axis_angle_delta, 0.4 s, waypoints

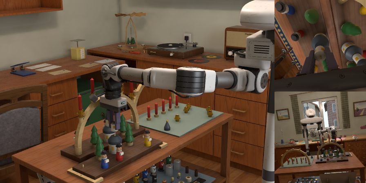R 702 269 135, -1 0 -100, 97 -24 -1, 25. Base. Camera -143 1484 706, 50 -82 -28, -86 -51 -3

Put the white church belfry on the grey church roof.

position: 0.1 0.0 -2.3; gripper: 0.0
base: 0.0 0.0 0.0
